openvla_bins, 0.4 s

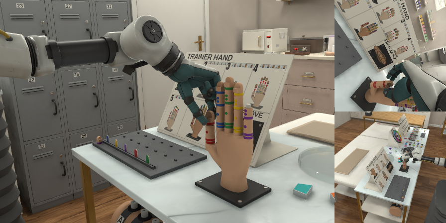R 92 10 691, 39 92 -2, 69 -28 67, 27, tips 15 26 124, 23 68 125, 6 67 125, -10 41 58, -22 40 53. Base. Camera 331, -5 -97 -24

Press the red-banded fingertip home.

128 118 125 129 127 130 69 128 129 128 128 127 129 128 128 128 128 128 130 128 127 131 128 128 128
